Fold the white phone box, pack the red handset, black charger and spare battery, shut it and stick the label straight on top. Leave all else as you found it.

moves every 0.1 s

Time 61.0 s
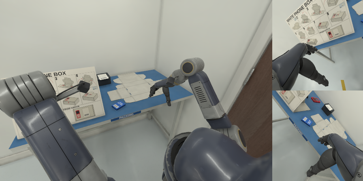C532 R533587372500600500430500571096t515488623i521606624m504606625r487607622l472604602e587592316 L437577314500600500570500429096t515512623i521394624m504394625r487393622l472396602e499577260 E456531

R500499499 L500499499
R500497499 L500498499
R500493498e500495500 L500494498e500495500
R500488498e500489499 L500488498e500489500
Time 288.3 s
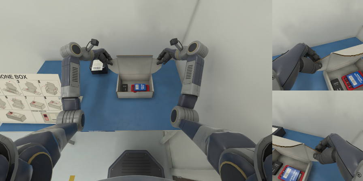C555 R535615385443582499499500600000t515540624i521553625m504553625r487553622l473551609e553613294 L463615384557582501502500400000t515460624i521447626m504447625r487448622l473450609e434614290 E500555

R500499495499507501500i499489496m500496498l500499500 L501499495499493499500i499512495l500501500
R500499492497514501500 L501499492497486499500
R499499490497518501500 L502499490496482499500r501504498
R498500490497518501500 L503499490497482499500
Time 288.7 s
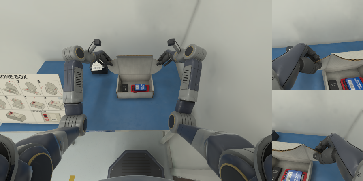C555 R535615383443581509520503598000t515540624i520553626m504554625r487553622l473550609e550617290 L463615381557582510523496403000t515460624i521447626m504447625r487447622l473451609e436617287 E500555

R497500491496517501500 L503500491497482499500
R497500491496517501500 L504500491497482499500
R496500491497518502500 L505500492497482498500
R495501491498518502500 L505500492498483498500
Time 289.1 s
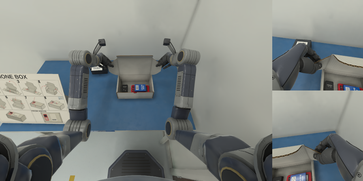C555 R534615380445581520545508589000t515540624i520553626m504554625r487553622l473550609e547620285 L464615378554581522548492413000t515460624i521448625m504447625r487447622l473451609e440621283 E500555

R495500491499518502500 L506500491498483498500
R494500492499518503500 L507500492499482497500
R493501492499517504500 L507500493499482496500
R493501492499517504500 L508500493499482496500
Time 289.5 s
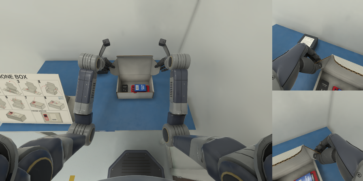C555 R533615378448579532564511576000t515540624i520553626m504553625r487553622l473550609e543623280 L466615376551579534567488426000t515460624i521448625m504447624r487447622l473451609e444623280 E500555

R492501493499517504500 L508500493500482496500
R492501493499517504500 L508501493500483496500
R491501494500517504500 L509501494501483496500
R491501494501518504500 L509500495501483496500r501503499
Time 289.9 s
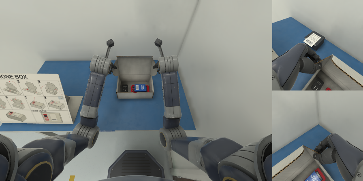C555 R530615375455576547583516554000t515540624i520553626m504553625r487552622l473550609e540623277 L469615374543576549585484449000t515461624i521448626m504447624r487448621l473451609e448624279 E500555

R491502495501517505500 L509501495501483495500
R491502495501517505500 L510501496502483495500
R490502496502517505500 L510501496502483495500
R490502496503516505500 L510501496503483495500
